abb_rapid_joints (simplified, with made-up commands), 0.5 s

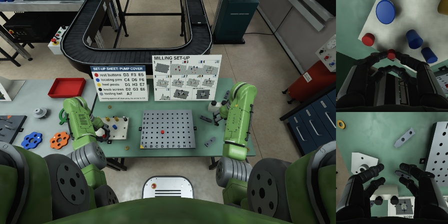R joints 16 -24 66 67 127 138 21, 438 -299 121, 0 0 -100, 0 100 0, 34, tips 18 -25 146, 18 25 147, -18 25 147, -18 -25 147. L joints 32 -13 70 27 136 131 -129, 375 368 41, -26 -22 -94, 65 -76 0, 14, tips 18 13 146, 18 -17 146, -18 -5 145, -18 5 145. Torso joints 832. Base. Head 0 60. Camera 99 0 812, 50 0 -87, 0 -100 0
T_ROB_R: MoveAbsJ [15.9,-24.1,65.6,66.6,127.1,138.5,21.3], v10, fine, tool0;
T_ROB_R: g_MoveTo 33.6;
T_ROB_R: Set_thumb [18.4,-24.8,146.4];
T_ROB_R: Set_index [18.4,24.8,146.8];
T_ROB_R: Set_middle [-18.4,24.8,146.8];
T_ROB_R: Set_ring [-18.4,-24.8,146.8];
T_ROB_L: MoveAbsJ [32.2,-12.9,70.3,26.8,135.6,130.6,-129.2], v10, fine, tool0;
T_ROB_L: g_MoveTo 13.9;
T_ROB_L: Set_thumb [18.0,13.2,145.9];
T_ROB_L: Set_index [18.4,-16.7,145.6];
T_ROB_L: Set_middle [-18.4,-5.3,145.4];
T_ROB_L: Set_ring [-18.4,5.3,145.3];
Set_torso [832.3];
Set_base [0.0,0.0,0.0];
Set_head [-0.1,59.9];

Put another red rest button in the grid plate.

T_ROB_R: MoveAbsJ [16.0,-24.3,65.7,66.8,127.2,138.5,21.2], v10, fine, tool0;
T_ROB_R: g_MoveTo 34.1;
T_ROB_R: Set_thumb [18.4,-24.7,146.5];
T_ROB_R: Set_index [18.4,25.2,146.9];
T_ROB_R: Set_middle [-18.4,25.2,146.9];
T_ROB_R: Set_ring [-18.4,-25.2,146.9];
T_ROB_L: MoveAbsJ [31.1,-17.4,79.2,26.2,131.3,137.4,-132.6], v80, fine, tool0;
T_ROB_L: g_MoveTo 0.0;
T_ROB_L: Set_thumb [18.1,6.4,143.7];
T_ROB_L: Set_index [18.4,-6.5,142.6];
T_ROB_L: Set_middle [-18.4,3.2,141.4];
T_ROB_L: Set_ring [-18.4,-3.2,141.3];
Set_base [-0.1,0.0,0.0];
Set_head [0.0,59.9];
